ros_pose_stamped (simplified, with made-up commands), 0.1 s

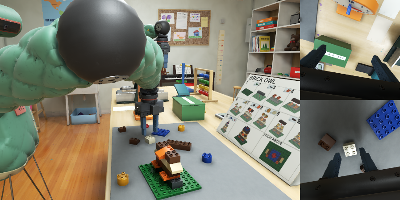R 641 -145 58, 0 0 -100, 93 37 0, 45. L 823 252 295, 0 0 -100, 0 100 0, 110. Camera 445 -894 358, 25 94 -22, 97 -26 -1
right_pose: {position: {x: 0.6409, y: -0.1451, z: 0.0583}, orientation: {x: 0.562, y: 0.827, z: 0.001, w: 0.001}}
right_gripper: {position: 0.0454}
left_pose: {position: {x: 0.8233, y: 0.2520, z: 0.2948}, orientation: {x: 0.000, y: -1.000, z: 0.000, w: 0.000}}
left_gripper: {position: 0.1100}

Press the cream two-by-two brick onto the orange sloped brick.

right_pose: {position: {x: 0.6415, y: -0.1455, z: 0.0585}, orientation: {x: 0.562, y: 0.827, z: 0.002, w: 0.001}}
left_pose: {position: {x: 0.8237, y: 0.2522, z: 0.2943}, orientation: {x: 0.000, y: -1.000, z: -0.001, w: 0.000}}
